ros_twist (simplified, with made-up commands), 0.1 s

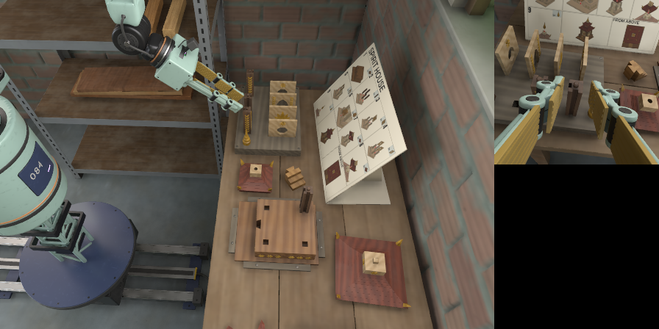R 709 220 177, 75 0 -66, 0 -100 0, 38. Camera 812 -578 941, -5 59 -81, 100 6 -2

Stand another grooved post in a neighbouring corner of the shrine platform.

twist: {linear: {x: 0.018, y: 0.003, z: -0.024}, angular: {x: 0.00, y: 0.00, z: 0.00}}
gripper: {position: 0.038}
